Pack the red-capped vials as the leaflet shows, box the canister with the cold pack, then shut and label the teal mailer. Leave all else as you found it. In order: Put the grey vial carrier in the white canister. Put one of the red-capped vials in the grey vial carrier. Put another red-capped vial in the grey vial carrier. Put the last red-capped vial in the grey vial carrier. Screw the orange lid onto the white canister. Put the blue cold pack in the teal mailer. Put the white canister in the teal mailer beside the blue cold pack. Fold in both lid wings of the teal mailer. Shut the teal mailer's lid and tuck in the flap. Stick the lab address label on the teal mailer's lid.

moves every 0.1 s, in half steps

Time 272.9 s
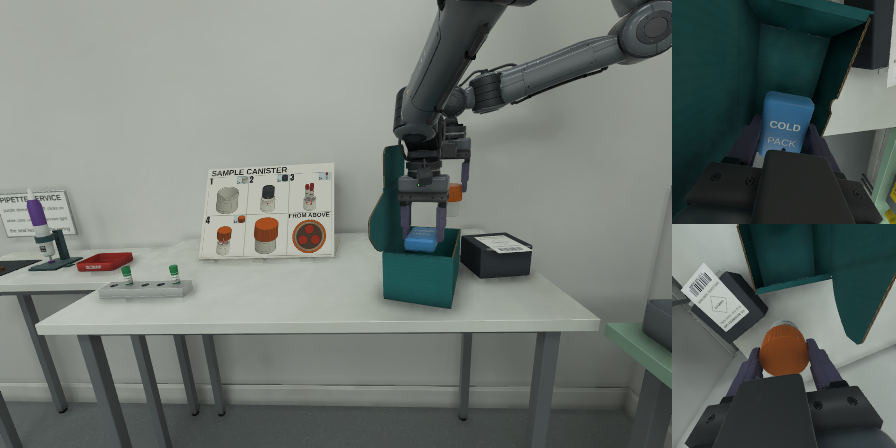C515 R572537456500600500409500541062e653459425 L542556409500600499591500459059e537461330

L500578500503500499500
L502582501
L502570501
L501554503
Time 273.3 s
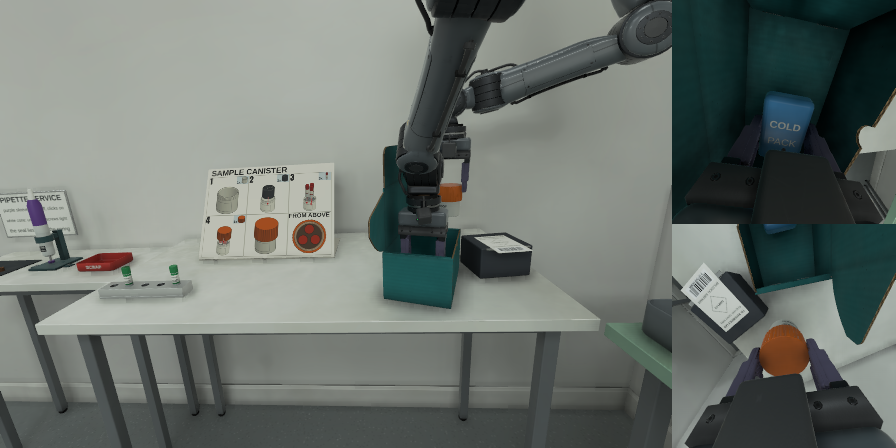C515 R572537456500600500409500541062e653459425 L542573409500600500591500459059e537461340

L500538500
L501526498500502500510
L498512499
hold
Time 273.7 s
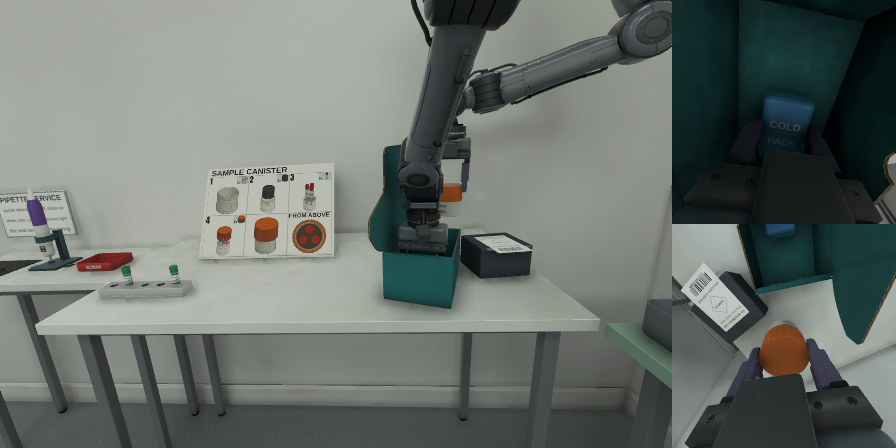C515 R572537456500600500409500541062e653459425 L542579409500600501591500458060e538461345

L500500500
R498500499 L501500498
R494500492 L502488501
R486498480 L500474500
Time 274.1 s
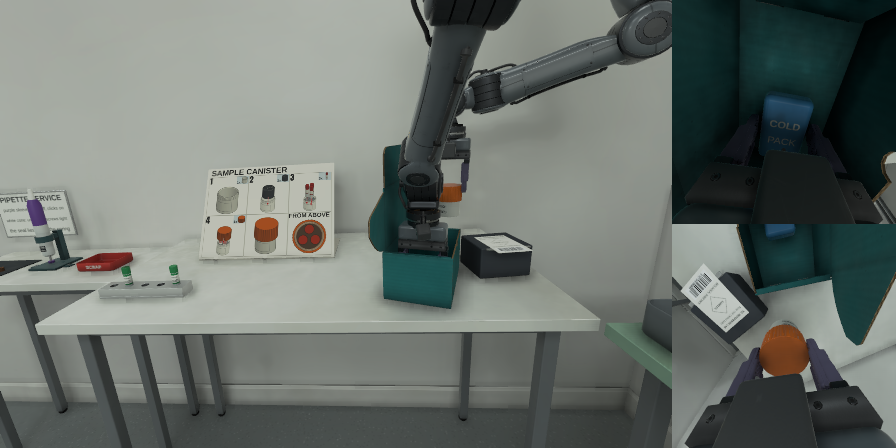C515 R571537456500600500409500541062e653459425 L542578409500600501591500458069e538461344

R471498461 L501450498
R459500446 L499426497
R448500434 L497410497
R447500427497500501500 L496404494500500500460
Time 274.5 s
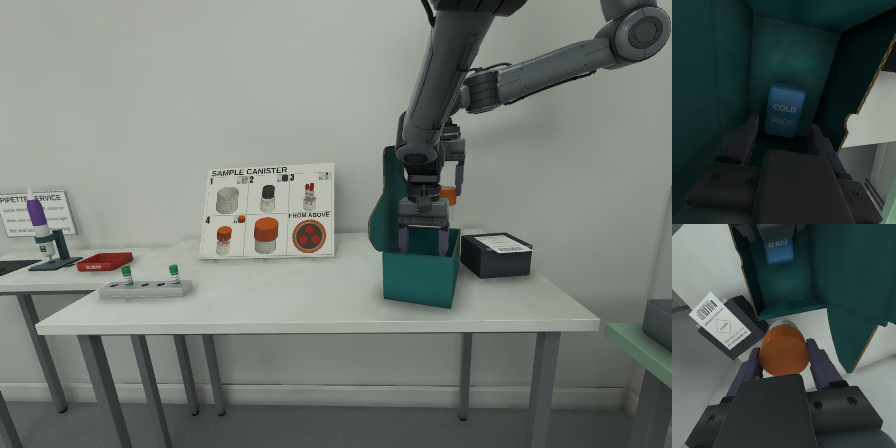C515 R564537446500600501409500541062e649460430 L542566409500600501591500458069e536461333

R448498430 L486410478505498497460
R454498436 L476418458508500496460
R467500455500500500500 L469426443510500495460
R479498474 L468430439513500494474
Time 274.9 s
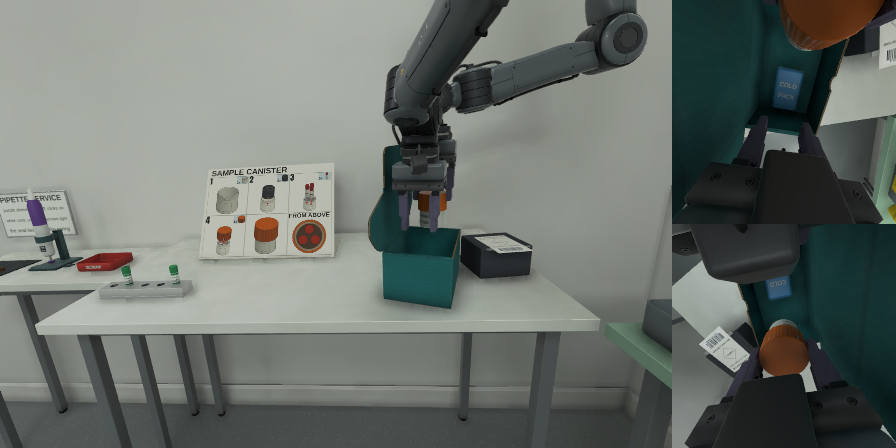C515 R553537431500600500409500541062e641462431 L537545401503600506591500458038e539458316

R491498489 L465432435513500494500
L460436438513500494500
L445446445511500493500
L430462451510500495500e487484470
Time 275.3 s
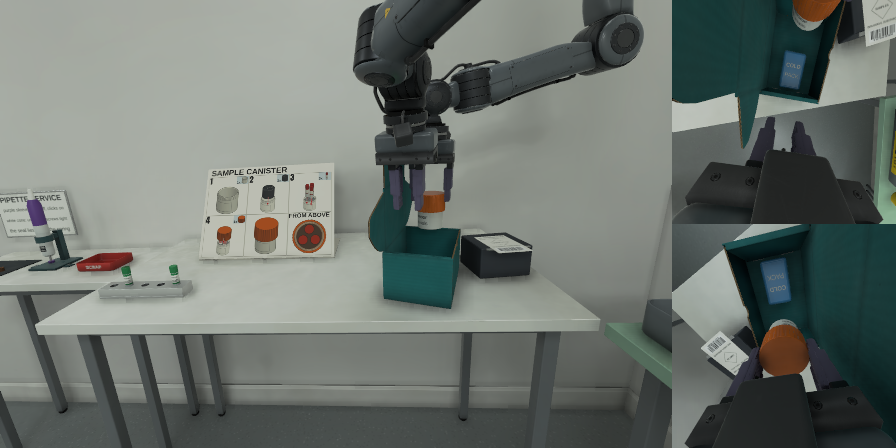C515 R552537429500600500409500541062e640462431 L528531388507598516591500458026e545454302

L421480465508500496500
L423496478505500497500
L444502492
L466502495501500498500
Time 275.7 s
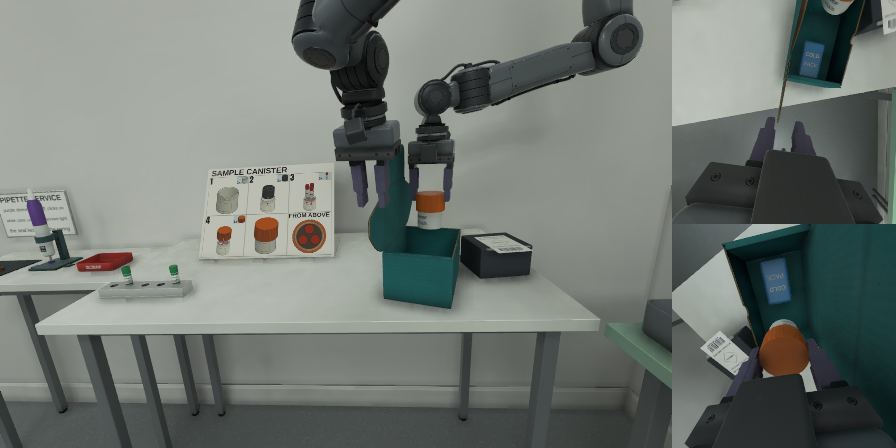C515 R552537430500600500409500541062e640462431 L513528383509597521591500458026e537452300

L484502499
hold
hold
L500500500
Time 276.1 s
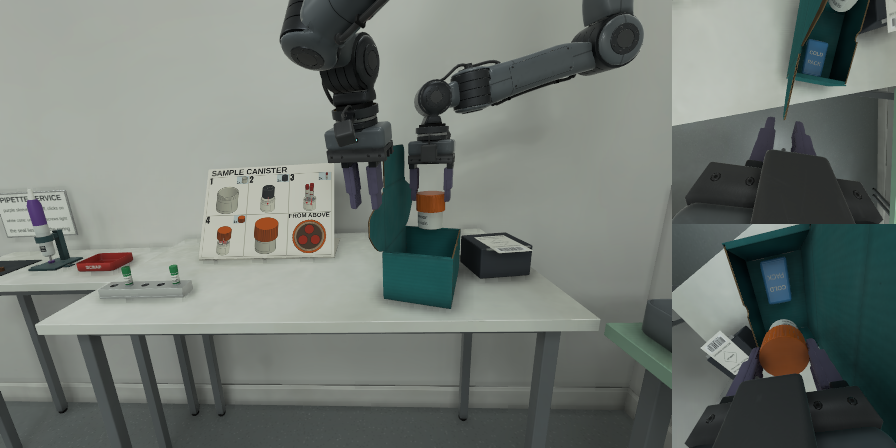C515 R552537430500600500409500541062e640462431 L511529382510597521591500458026e536452300

R500502500
R500512500
R500524500e491500489
R498546499
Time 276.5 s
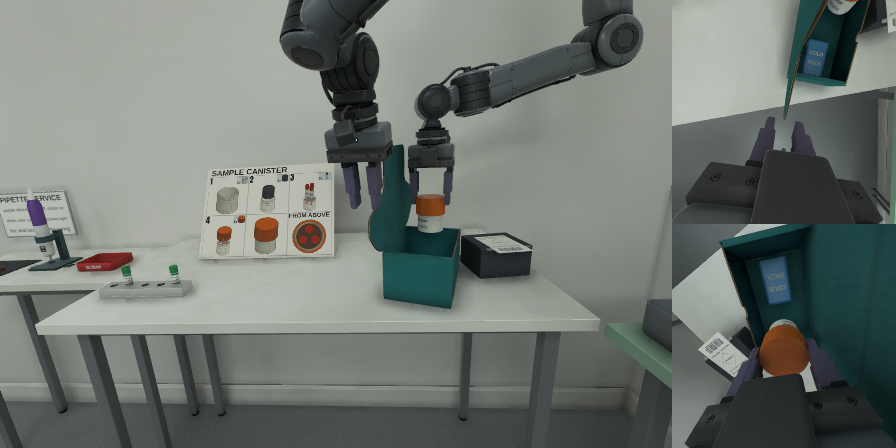C515 R552540430500600500409500541062e639462430 L511529382509597521591500458026e536452300

R499568497
R500580500
R500582500
R501570498
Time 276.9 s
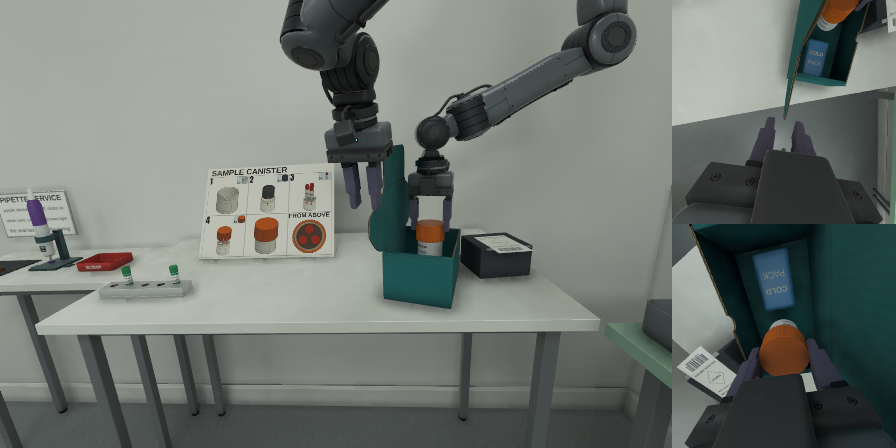C515 R552555429500600500409500541062e633462428 L511529382509597521591500458026e536452300

R500554500
R500538500
R500526500500500500511
R500514500
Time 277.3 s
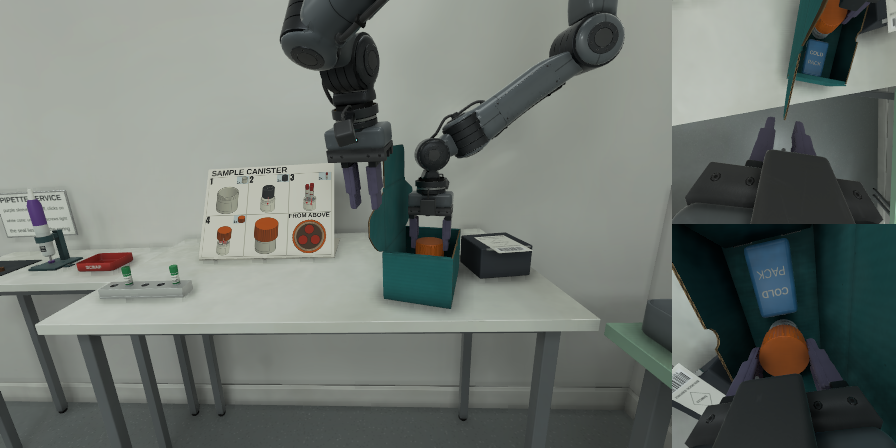C515 R552567429500600500409500541062e627462428 L511529382509597521591500458026e536452300

hold
hold
hold
R500500500
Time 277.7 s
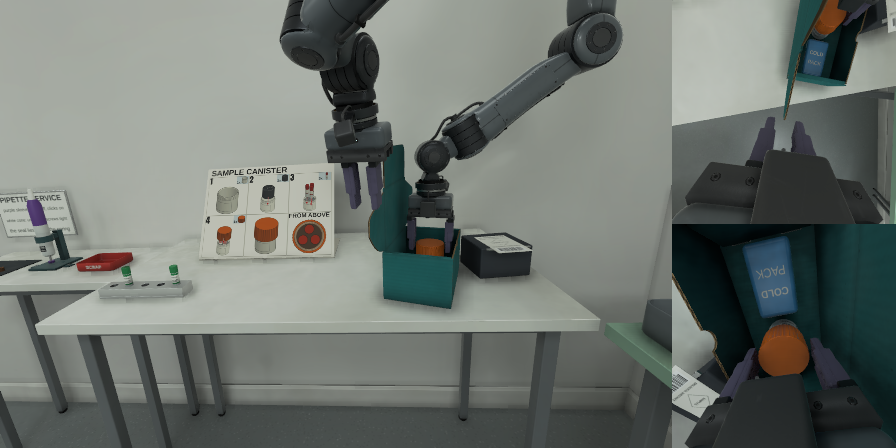C515 R552567429500600500409500541073e627462428 L511529382509597521591500458026e536452300

R500496500
R500486500
R502470501500500500460
R503444505500500500460
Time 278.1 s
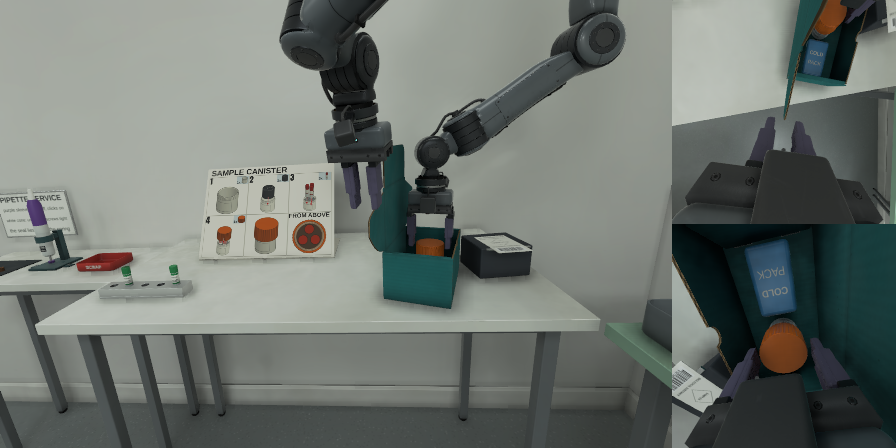C515 R552564429500600500409500541073e629462428 L511528382509597521591500458026e536452300

R504422512500500500460
R512414534500500500460
R518416553498500499500
R522418565497500501500
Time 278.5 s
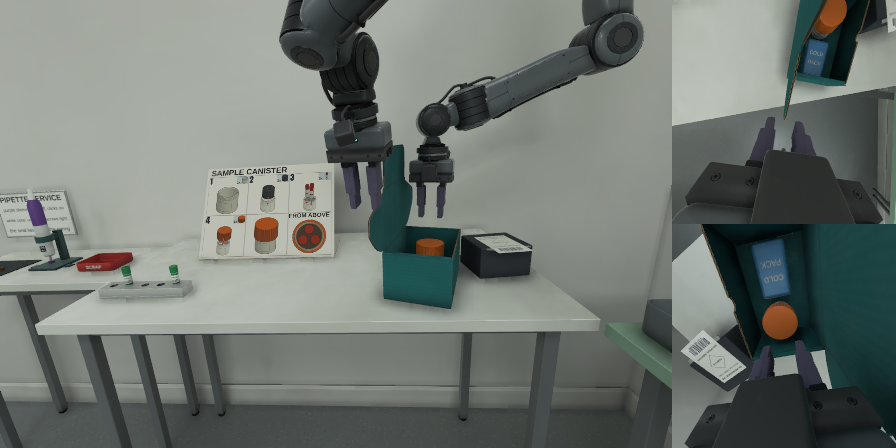C515 R553548434500600500409500541033e640462429 L511529382510597521591500458026e536452300

R522420571
R514430578498500499500
R497440583498500499500
R474462582
